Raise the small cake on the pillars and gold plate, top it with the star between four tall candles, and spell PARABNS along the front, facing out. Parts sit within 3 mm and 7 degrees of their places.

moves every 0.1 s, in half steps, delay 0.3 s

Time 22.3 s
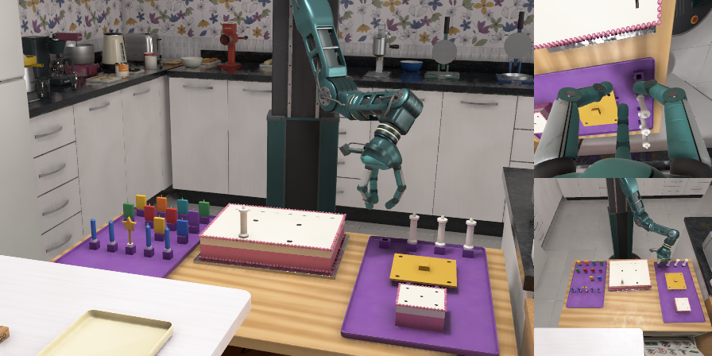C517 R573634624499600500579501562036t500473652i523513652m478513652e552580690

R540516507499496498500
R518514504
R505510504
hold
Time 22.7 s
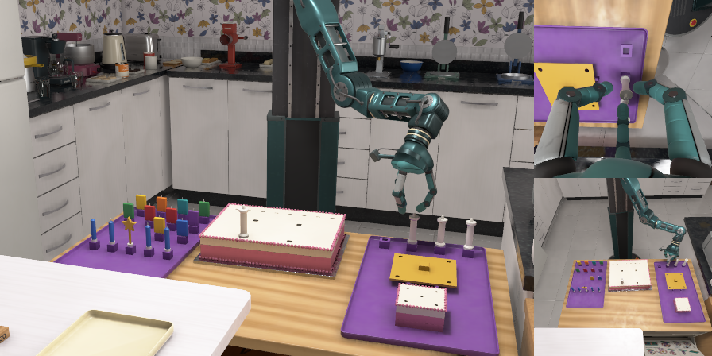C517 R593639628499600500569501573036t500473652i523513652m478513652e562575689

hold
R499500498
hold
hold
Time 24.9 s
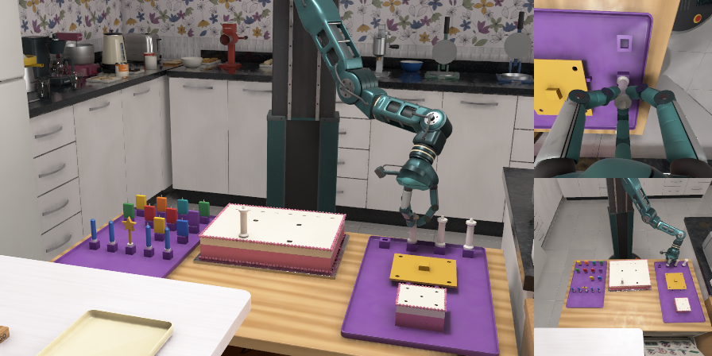C517 R594647628500600500569500573009t500487650i511506650m489506650e563574688

R412460507500518500500
R398472508503524500500
R395482508503526500500
R396488509500528500500
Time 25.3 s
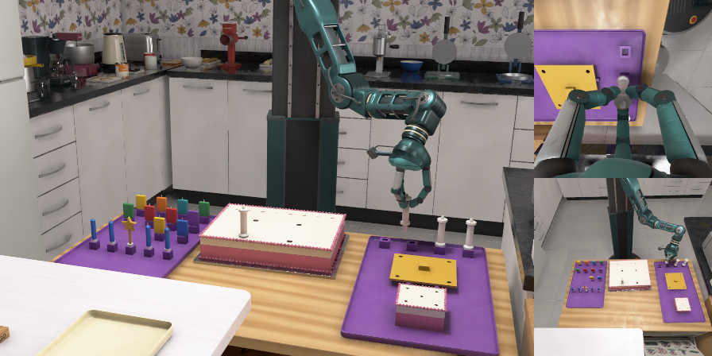C517 R584634628500600500573500568009t500487650i511506650m489506650e554580693

R396490509498528501500
R396490509501526502500
R396490509501526502500
R395490508500526500500
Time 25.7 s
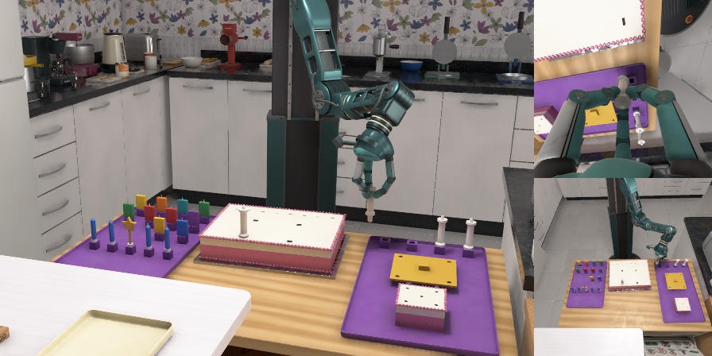C517 R562630630501600500585499552009t500487650i511506650m489506650e543584697

R395490508501526502500
R395490508501528502500
R396490509501528502500
R396490509500526500500
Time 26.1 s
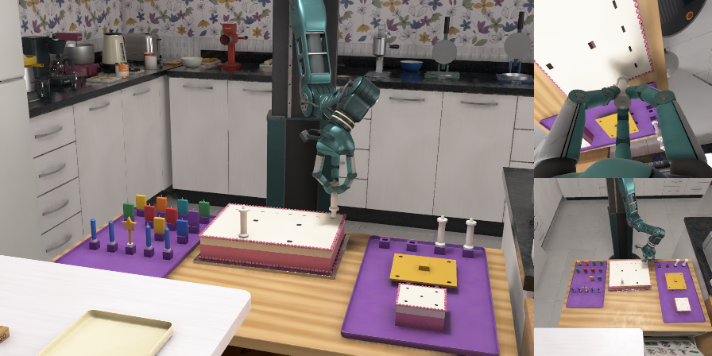C517 R539628632502600500594498535009t500487650i511506650m489506650e535586699

R396492509498526501500
R398496508500524503500
R405502508501520502500
R424516506501512502500
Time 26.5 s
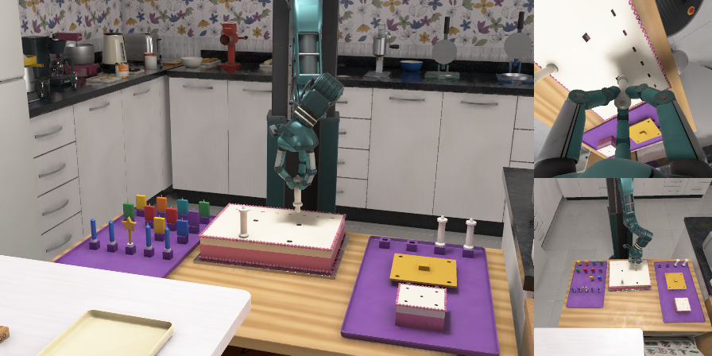C517 R519626633502600501598498517009t500487650i511506650m489506650e530587699

R448528505
R474528502
R494520502
R501512502
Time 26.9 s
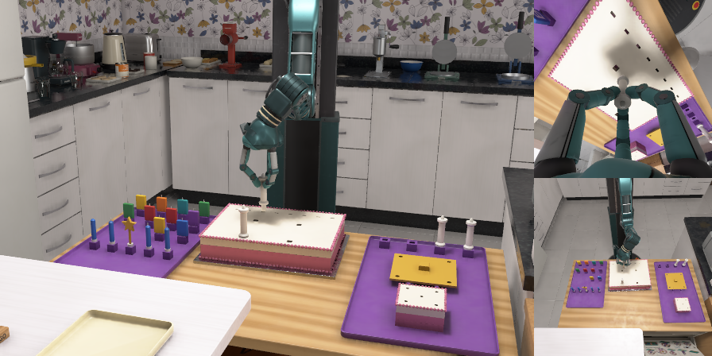C517 R497628635502600501600498502009t500487650i511506650m490506650e524586699

hold
hold
hold
hold
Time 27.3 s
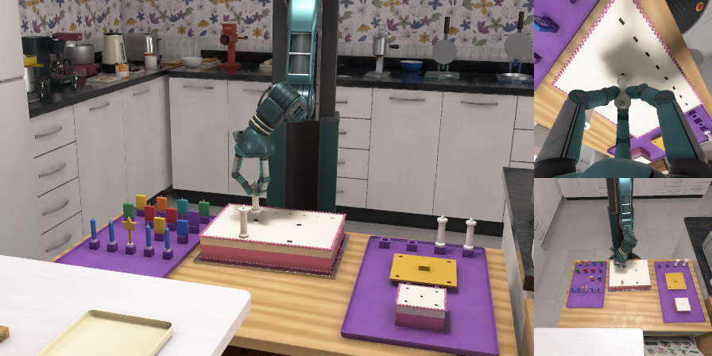C517 R495631636501600501600499503009t500487650i511506650m490506650e524586699

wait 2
R503500498500502503500
R505504496499502506500
R503512498
R501518502
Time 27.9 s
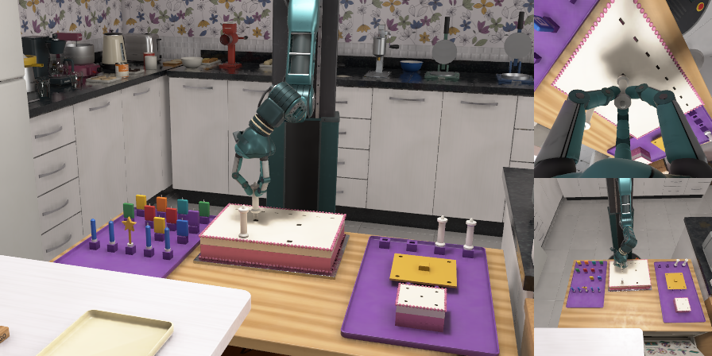C517 R495631635501600500600499502009t500487650i511506650m490506650e524587699

R500512500
R500504500
hold
hold
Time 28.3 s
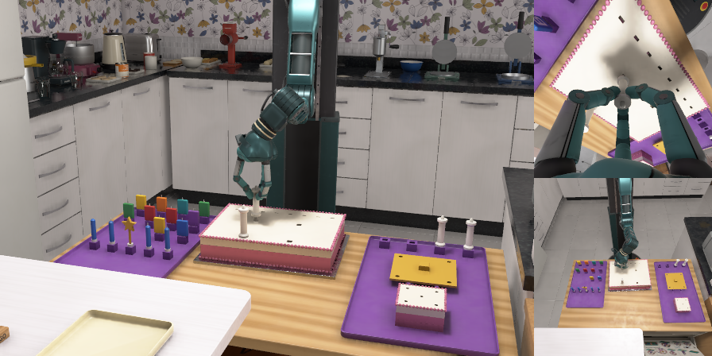C517 R496634635498600500600502502009t500487650i511506650m489506650e525587700

R500512500
R500522500
R500522500
R500514500
R500508500
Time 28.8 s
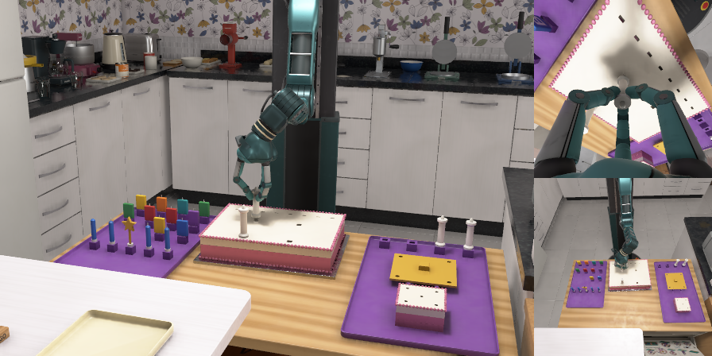C517 R496635635499600500600501502009t500487650i511506650m489506650e525587700

hold
hold
Rt500514492i482490488m517490489
Rt500499500i499500500m501500500
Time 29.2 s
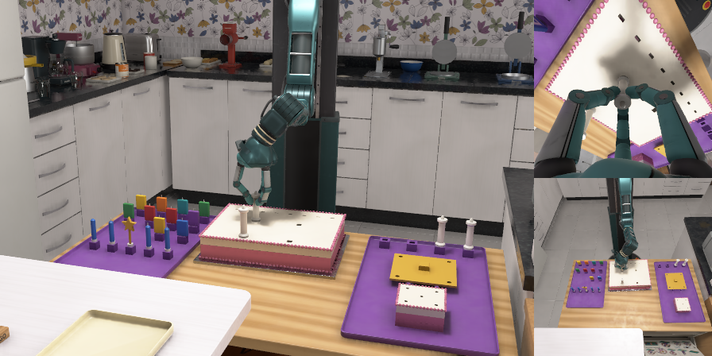C517 R496637635498600500600502502009t500487650i511506650m490506649e525587700

Ri501500500m499500500
R500510500t500499500m499501500
Rt500499500i501501500m499501500
Rt500498500i502501500m498501500
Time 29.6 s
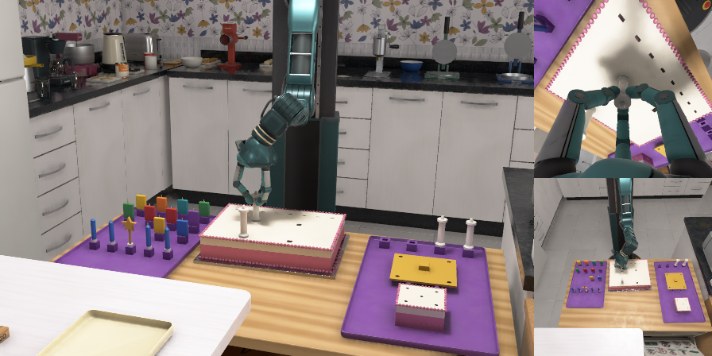C517 R496637635498600500600502502012t500485650i512507650m489507650e525587700

Rt500491501i508505501m492505501
Rt500490501i509505501m491505501
Ri507504502m493504502
Rt500497501m496502501
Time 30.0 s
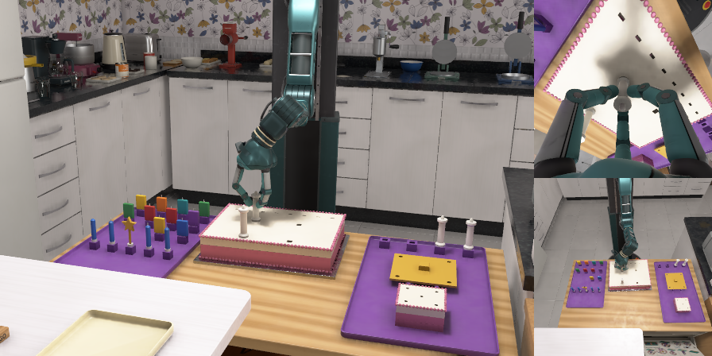C517 R496639635499600500600501502015t500483651i514508650m487508650e525587700

R500490500m498501501
R500472500
R500458500m499501501
R500454500
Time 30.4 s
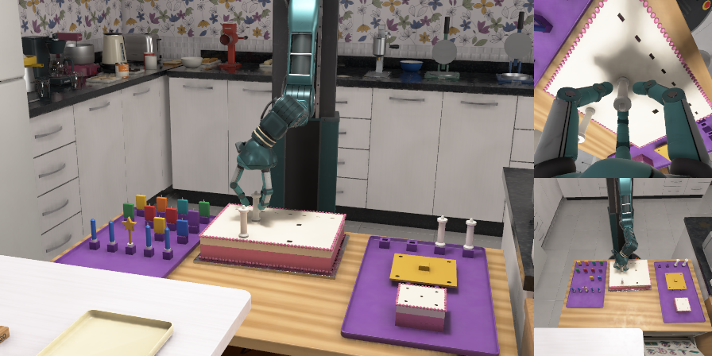C517 R496639635499600500600501502035t500474652i522513652m479512652e525587700

R512456499500498500500
R532460496500494500500
R557470492502486499500
R578488490502476499500
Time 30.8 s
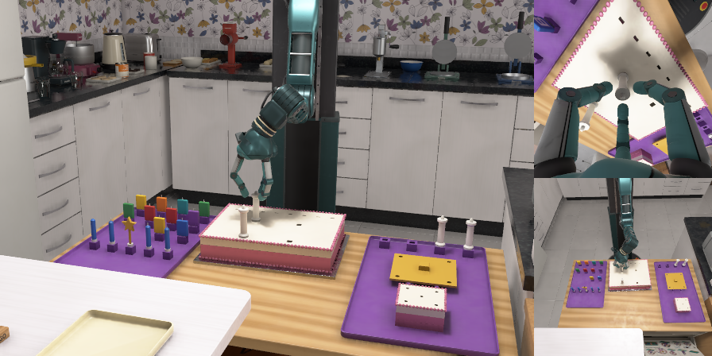C517 R496630635498600500600502502036t500473652i523513653m477513653e525586699

R585502490500470500500
R582508492500464500500
R577510491502462499500
R574512491500462497500
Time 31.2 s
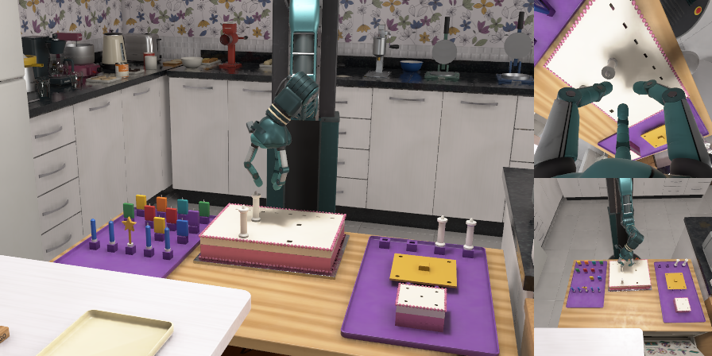C517 R507625634499600500599501512036t500473652i523513653m477513653e528587699

R573512489500464497500
R574512491499464498500
R574510491499462498500
R575510493502462499500
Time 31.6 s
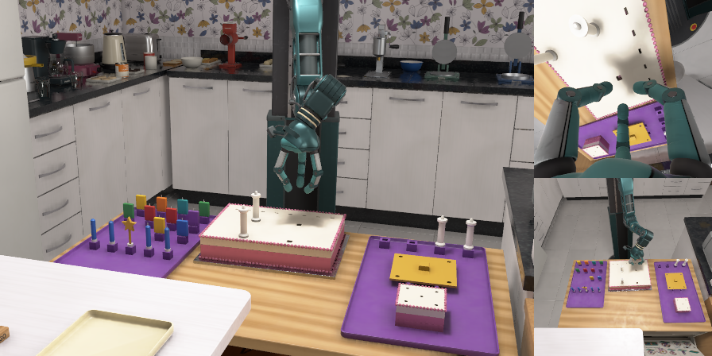C517 R524627632498600500592501539036t500473652i523513653m477513653e532587702

R574510491502462499500
R574512491499462498500
R574512491499464498500
R574510491499464498500
